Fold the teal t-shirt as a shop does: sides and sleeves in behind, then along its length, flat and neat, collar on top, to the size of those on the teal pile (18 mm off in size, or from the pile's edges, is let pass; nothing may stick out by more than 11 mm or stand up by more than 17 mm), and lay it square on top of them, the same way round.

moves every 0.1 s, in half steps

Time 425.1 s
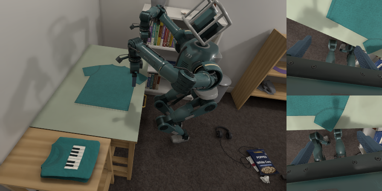C545 R516645509500600500492500600110e545602578 L504649424500600500492500600110e556606371

B505537467
B505537468
B504536469
B504533471
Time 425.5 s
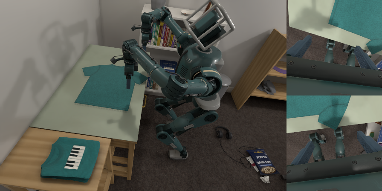C545 R519645502500600500501500600110e553602568 L498650419500600500502500600110e546606362

B504531472
B504527475
B503523479
B502519483
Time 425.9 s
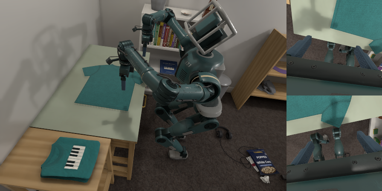C545 R520645498500600500509500600110e560602560 L493650416500600500509500600110e536606355

B501515487
B501511491
hold
hold
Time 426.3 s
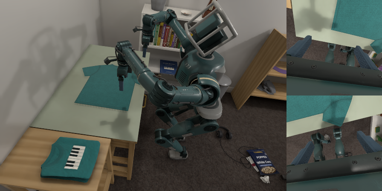C545 R521645495500600500512500599110e562602557 L492650415500600500512500599110e533606353

hold
hold
hold
L491500481499496502500
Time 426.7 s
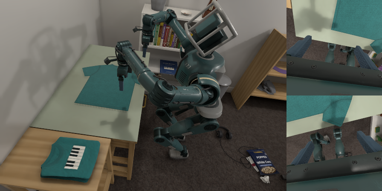C545 R521645496500600500512500599110e562602557 L492649415500600500512500599110e533606353

L481500459498492504500
L473500442500488504500
L469500436499486506500
L466500428498484506500
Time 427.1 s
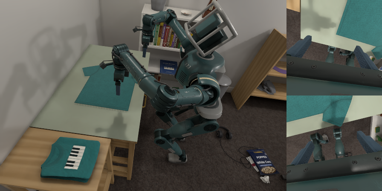C545 R521645496500600500512500599110e562602557 L487649406498600500505500600110e536608347

L463500423498484506500e518506473
L460500417499482508500e521506472
L457500412498482510500e521508472
L458500410499480508500
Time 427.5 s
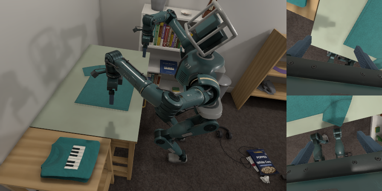C545 R521645496500600500512500599110e562602557 L478649387492600498491501600110e540610341

L456500409499480508500
L455500408497480507500
L455500407496480509500
L458500410498482510500e506504492
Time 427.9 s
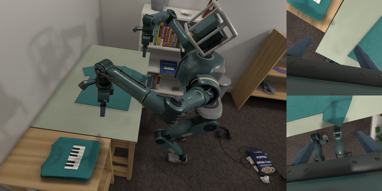C545 R521645496500600500512500599110e562602557 L468649367487599495476502597110e541612338

L458500410499482508500e503500497
L460498415499482508500
L462500421497482507500
L465500426497484507500
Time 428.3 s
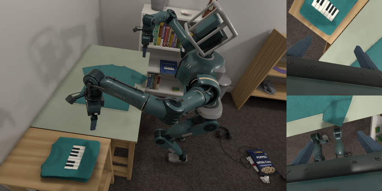C545 R521645496500600500512500599110e562602557 L459649349482598492463501593110e541613338

L468498434497486507500
L473498442498488506500
L477500453498490504500
L486500472498494504500
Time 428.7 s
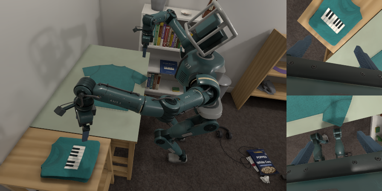C545 R521645496500600500512500599110e562602557 L453649336479597489455500589110e538614341

L495500491499498502500
hold
hold
hold
hold
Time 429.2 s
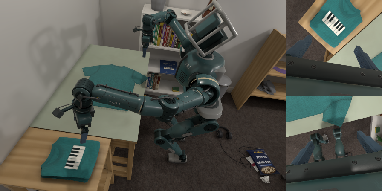C545 R521645496500600500512500599110e562602557 L452649335479597489454500589110e537614342

R500506500500506500460 L507502518500508500460
R502514501500510500460 L514506534498514499460
R501518503500514500460 L518508545499518497460e518496484
R501518503500516500460 L521510548499522497460
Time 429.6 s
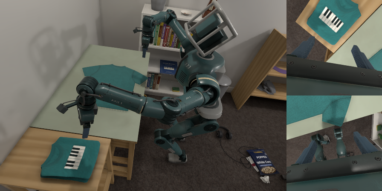C545 R521648496500600500518500598090e562602558 L455650341478597490462501592090e540614339

R501520503500518500460 L522510551499524497460
R503524503500518500460 L523514553499526497460
R503526503500518500460 L525514559498526495460
R501524503500520500467 L526516561498528495467
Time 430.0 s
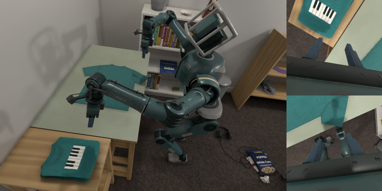C545 R521653496500600500531500595054e562604559 L460653352479597492480503598054e542615336

R501526503500522500500 L526516561500530496500
R504528502500522500500 L527518559499530497500
R504528502500524500500 L528518562497532497500e503500497
R503530503500524500500 L528520562498534495500e499496502
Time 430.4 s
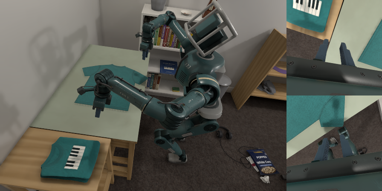C545 R522658497500600500544500590030e562605560 L465656364480598495499505600030e543616335

R501532503500526500500 L527522564498534495500
R503532503500526500500 L528524562498534495500
R503532503500526500500e504504506 L528526560498536495500
R503532503500526500500e503502503 L527526559497538497500
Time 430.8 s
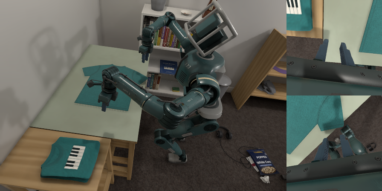C545 R523665498501600500563499578030e563607561 L472662379483598498528507596030e542616336

R501532503499526502500 L527528559497538497500
R503532503499528502500 L527528558498538495500
R502532505500528500500 L527530553498536495500
R503534503500528500500 L525532552498536495500e486504513
